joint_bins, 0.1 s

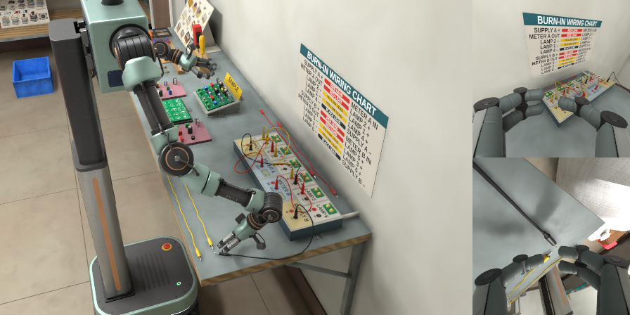R joints 5 39 53 46 -103 123, 248 -505 38, -52 29 -81, -76 -58 28, 18, tips 0 -18 130, 12 17 130, -12 17 130. L joints -32 21 139 48 -38 60, 423 147 323, 77 -54 -33, -57 -82 0, 18, tips 0 18 130, 12 -17 130, -12 -17 130. Torso joints 870. Base. Camera -94 -1556 1197, 27 76 -59, 94 -34 0

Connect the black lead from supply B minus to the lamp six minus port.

128 128 128 128 128 128 37 128 128 128 128 128 128 128 128 128 128 128 128 128 128 128 37 128 128 128 128 128 128 128 128 128 128 128 128 128
